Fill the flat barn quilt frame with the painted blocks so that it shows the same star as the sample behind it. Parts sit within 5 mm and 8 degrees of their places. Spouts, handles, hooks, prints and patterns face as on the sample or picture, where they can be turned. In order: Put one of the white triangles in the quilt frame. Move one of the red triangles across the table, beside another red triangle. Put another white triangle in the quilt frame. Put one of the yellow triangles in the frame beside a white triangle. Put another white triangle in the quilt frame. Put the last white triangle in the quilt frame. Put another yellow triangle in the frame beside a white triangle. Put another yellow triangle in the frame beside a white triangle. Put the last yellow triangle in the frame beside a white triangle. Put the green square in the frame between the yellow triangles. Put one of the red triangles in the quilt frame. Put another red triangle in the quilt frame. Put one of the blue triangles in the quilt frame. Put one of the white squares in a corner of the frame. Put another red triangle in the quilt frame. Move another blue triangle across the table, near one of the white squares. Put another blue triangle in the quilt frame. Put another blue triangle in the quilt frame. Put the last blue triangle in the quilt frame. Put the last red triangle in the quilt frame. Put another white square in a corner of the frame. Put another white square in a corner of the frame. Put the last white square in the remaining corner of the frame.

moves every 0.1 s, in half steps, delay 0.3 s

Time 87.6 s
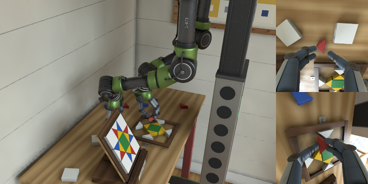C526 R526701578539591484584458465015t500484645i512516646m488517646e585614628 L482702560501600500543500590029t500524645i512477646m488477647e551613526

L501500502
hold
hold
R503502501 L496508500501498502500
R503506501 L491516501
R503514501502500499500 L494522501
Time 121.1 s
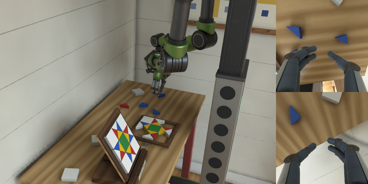C526 R543694682489599513429483569029t500476646i512522647m488523647e591613624 L538696634503600503560496580028t500523645i512478646m488478647e543613541

R511518412480524486500 L484524402497520502500
R512522421483520487500 L488526433497514502500
R508526435487516489500 L493524460498510501500
R502526457493512495500 L498516480
R499524475495508499500
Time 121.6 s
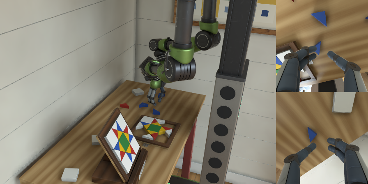C526 R543697665497600504445494583029t500476646i512522647m488523647e595613622 L533699610501600500573499568028t500523645i512478646m488478647e547613523

L501504497
R500508496
hold
hold
hold
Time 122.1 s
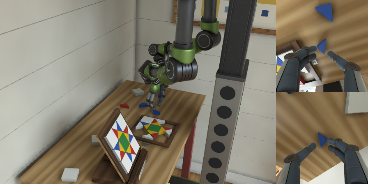C526 R543702657500600500451500587029t500476646i512522647m488523647e595613622 L533702606501600499576500565028t500523645i512478646m488478647e548613521

L499516503501500502500
L498532504
L498540504
L498538501t500497500i500503500m500504500
L500526500t500491500i500509500m500505500
L500516500m500505500
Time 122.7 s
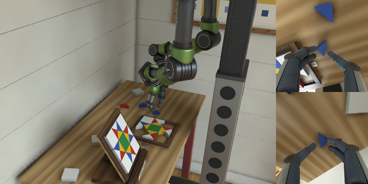C526 R543702657500600499451500587029t500476646i512522647m488523647e595613622 L532705607500600500576500565028t500523645i512478646m488478647e547613522

Lt500496500i500504500m500505500
Lt500501500i500499500m500501500
Lt500497499i500502499m500502499
Lt500494498i500504499m500503499
L502500499t500495499i500503499
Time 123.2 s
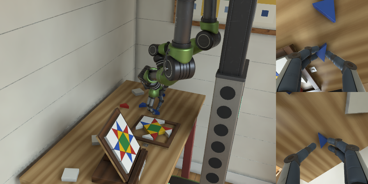C526 R543702657500600499451500587029t500476646i512522647m488523647e595613622 L532710607500600500576500565018t500518645i512483646m488483647e546614525

L502498499i500503499
L502484499
L502466496501502502500
L505446488498510504500
L509432476495520507500
L511438463493530511500
L516452456491538512500t500496498m500504499
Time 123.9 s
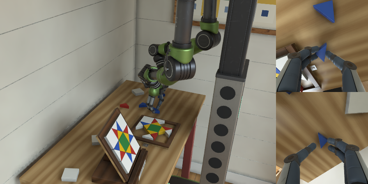C526 R543702657500600499451501587029t500476646i512522647m488523647e595613622 L532706607500600500576500565016t500516645i512484646m488483647e547614524

L517474450492542514500t500495498i500504499
L517488450492544514500
L517496450493544516500i500505499m500505499
L516498451493544516500m500505498
L516500449494544517500
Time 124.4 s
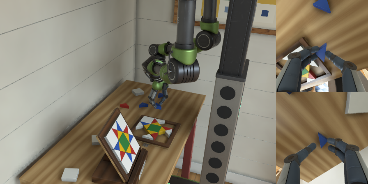C526 R543702657500600499451500587029t500476646i512522647m488523647e595613622 L535696599491600496589510545016t500516645i512484646m488483647e549613516

L516500449494544517500
L518500448497544518500
L517500450498544517500
L516500449498544517500
L516500449500544516500
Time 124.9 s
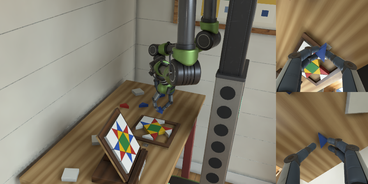C526 R543702657500600499451500587029t500476646i512522647m488523647e595613622 L538696589478597497596523514015t500516645i512484647m488483646e549612509

L516504449501544518500
L516508449503544517500
L515514454502540515500
L513516462503534512500
L509520472503524510500
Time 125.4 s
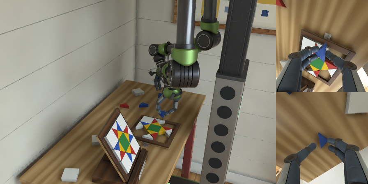C526 R543702657500600499451500587029t500476646i512522647m488523647e595613622 L541696579466594506592535484015t500516645i512484647m488483646e547609498

L507520480503516505500
hold
hold
L502502499
hold
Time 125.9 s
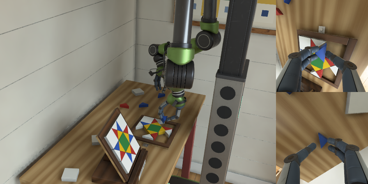C526 R543702657500600500451500587029t500476646i512522647m488523647e595613622 L543700572461591515584542467015t500516645i512484647m488483646e542607492

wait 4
L501500502
hold
hold
hold
R501516502500494500500 L500504500501500502500
R500530504502488499500 L497508499
R500538504502488499500 L497516499503502501500
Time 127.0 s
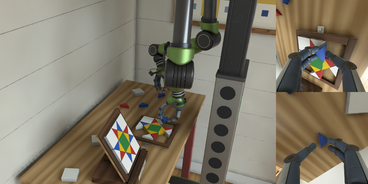C526 R543702657500600499451500587029t500476646i512522647m488523647e595613622 L543701572461591515584542466015t500516645i512484647m488483646e542607492

R499536503t500505500i500496500m500495500 L497520499
R501526502i500495500m500494500 L498518497
R500516500t500505500i500495500m500494500 L499514494500500500500
Rt500505500i500495500m500494500 L499512494
Rt500505500i500495500m500495500 L498512497
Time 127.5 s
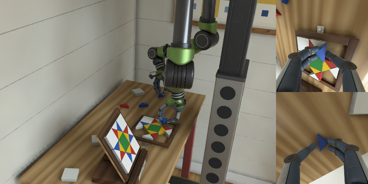C526 R543708658501600500446500584028t500477646i512522647m488522647e593613624 L542703572461590517584543466015t500516645i512484647m488483646e542607492

Rt500503499i500497499m500497499 L495510503
Rt500505497i500496498m500495497 L494506506t500496499i500504499m500503500
L494504506t500499500i500501500m500501500
Rt500507498i500495499m500494498 Lt500501500i500499500m500499500
Lt500502500i500498500m500498500
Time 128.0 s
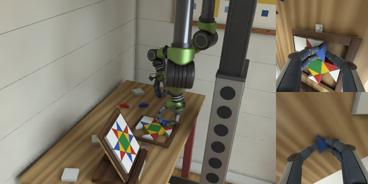C526 R543710658500600500446500584016t500483646i512516647m488516648e592613625 L542706572461590517584543466015t500516645i512484647m488483646e542607493

Lt500503500i500496500m500497500
Lt500504500i500495500m500496500
Lt500505500i500495500m500496500
Lm500498500
hold
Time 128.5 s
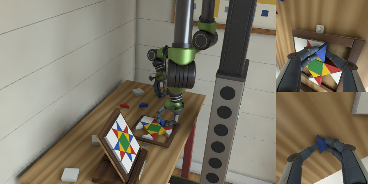C526 R543710658500600500446500584015t500484645i512516647m488516647e592613625 L541706572461590516584543466020t500518645i512482647m488481647e543607494

hold
R502498499
R502488499
R502480499
R502480499
hold
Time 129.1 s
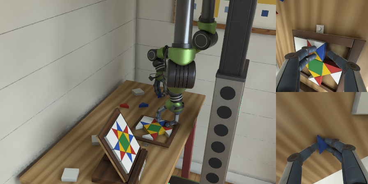C526 R543709658500600500446500584015t500484645i512516647m488516647e592613625 L541706572461590516584543466029t500523645i512477647m488478647e543607494

hold
hold
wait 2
R500478488501502502500 L502484499
R499456475501506502500 L501464497
R499444452502512503500 L499434498500502500500
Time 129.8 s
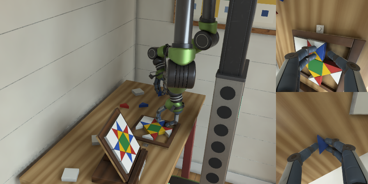C526 R543707658500600500446500584015t500484645i512516647m488516647e593613624 L541706572461590516584543466029t500523645i512477647m488478647e543607494

R500448433504516502500 L496408498500504500500
R500462417504520502500i500494498 L491384496499510498500
R499476408505524504500t500507498m500493498 L485370490498516497500
R499490403505524504500 L475364489497522495500
R496496403505526504500 L467364487497530495500
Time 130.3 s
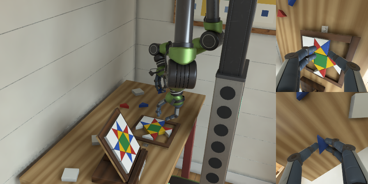C526 R542699650499600502452498588015t500484645i512516647m488516647e600612620 L540695572461591517583542465029t500523645i512477647m488478647e543606490

R496500403504526502500m500494498 L457370493500536496500
R496500403505526501500 L445376505504540500500
R498500402505524501500 L434392522513540506500
R497500404505524504500 L425406537519540512500
R498500406505524504500 L420420545520538518500
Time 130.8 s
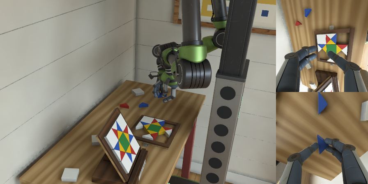C526 R542697630498600507468493594015t500484645i512515647m488516647e614609621 L534668570469592523577539449029t500523645i512477647m488478647e552602482

R496500407504524502500 L418430541518538522500
R495500408504524502500 L418440534513538527500
R494502411504522502500 L420446526507538528500
R494502411504522502500 L422454518503538528500
R495500412505522501500 L427460510497540530500
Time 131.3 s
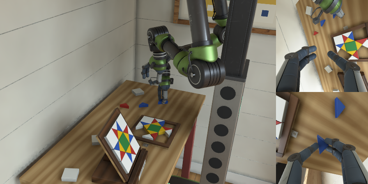C526 R542696610499599512485488598015t500484645i512515647m488516647e619608634 L519649578470585543555552435029t500523645i512477647m488478647e564603489

R497500411504522500500 L433468500490540527500
R497500409504522500500 L438474493485540525500
R497500409503522501500 L443478485479538524500
R496498407503522501500 L447480480478536522500
R496498407504524500500 L451486476474536520500
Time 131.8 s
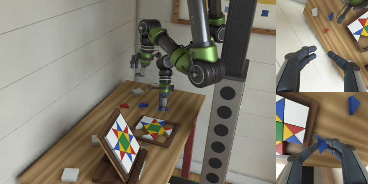C526 R541697592500599517501483599015t500484645i512515647m488516647e610609644 L503640581468579552524560423029t500523645i512477647m488478647e566606498

R497500404504524500500 L455488471471536517500
R498500402506526499500 L461494465468534512500
R498500402506526499500 L465496460467534510500
R496504403505526497500 L469498458465532507500
R497508404505524497500 L472500456464532505500
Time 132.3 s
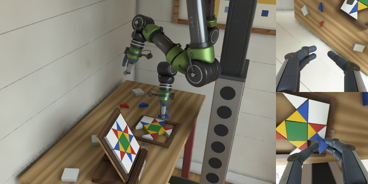C526 R540697573503598520517480596015t500484645i512515647m488516647e597612641 L492637576470583546494546412029t500523645i512477647m488478647e565609505

R496514414503520498500 L477500453462532502500
R498516429503518498500 L483502452461532497500
R499518452502512499500 L491504449461530493500
R500516472 L497506448462530487500
R502512487500504500500 L506506448465528484500
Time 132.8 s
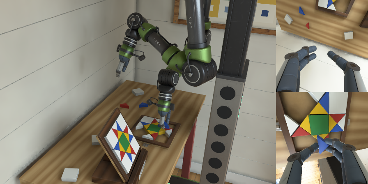C526 R540698553508597523532475591015t500484645i512515647m488516647e585614628 L486637566476592530471523407029t500523645i512477647m488478647e563610510

L515506447466524478500
L524504451471518478500
L527504459478514478500
L518502471485512486500
L506502483491510493500
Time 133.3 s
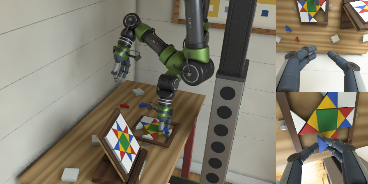C526 R539701548510597524537474589015t500484645i512515647m488516647e581613621 L487639555491599509453504412029t500523645i512477647m488478647e562611513

L499500494
hold
hold
hold
hold
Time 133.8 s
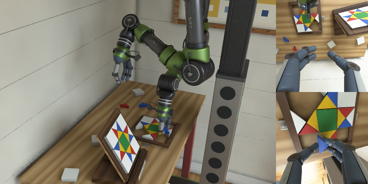C526 R539701548510597524537474589015t500484645i512515647m488516647e581613621 L489639550500600501447500415029t500523645i512477647m488478647e562611513

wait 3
R502500503
hold
Ri500493497
hold
hold
R501502497t500505498i500496498m500496499
R500506496
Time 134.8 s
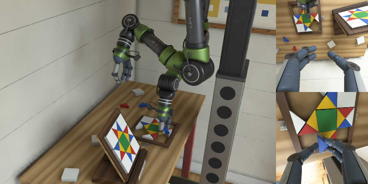C526 R540701549510597524537474589015t500483646i512515647m488516647e581613621 L489639550499600501447500415029t500523645i512477647m488478647e562611513

R500512496
R499518498
R497518502 L506498506502500503500
R495512503 L511498515506498506500
R496508505 L516500528514496508500
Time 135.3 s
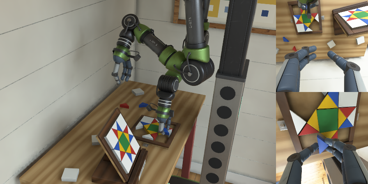C526 R539703548510597524537474589015t500483645i512515646m488516647e581613620 L489639550499600501447500415029t500523645i512477647m488478647e562611513

R500506504 L520500542521496508500
R505504509 L519502556527494507500
R509504511t500504499i500496499m500496499 L516504567531492505500
R509502511t500501500i500499500m500499500 L514510575533490501500
Rt500499500i500501500m500501500 L514514582534490499500
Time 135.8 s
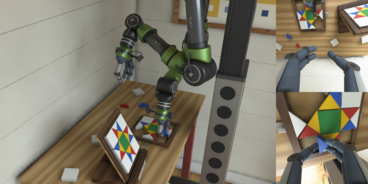C526 R539705549510597524537474589015t500483645i512515646m488516647e580613619 L491639556494599511449506414029t500523645i512477647m488478647e564610510

Rt500498500i500502500m500502500 L515520589531486498500
R501498502t500497500i500504500m500504500 L517528592526482496500
R500486500t500496500i500505500m500505500 L520536593521480492500
R504470502498498501500t500495500i500505500m500505500 L517542592517480490500
R515448510497494502500i500503500 L515546593518480487500
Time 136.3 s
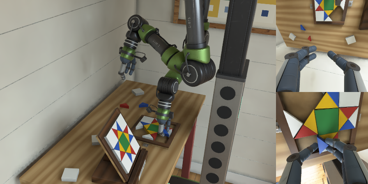C526 R539705550510597524537474589019t500481646i512517646m488517647e581613621 L493642572492595530455524414029t500523645i512477647m488478647e562610509

R532434523492486502500t500498500m500502499 L511546593521482485500
R554438536489476504500 L508548593523482484500
R570452547484468505500 L510548592523484484500
R581472555482464506500 L515550589518482487500
R585486557481462504500 L519554588512480488500
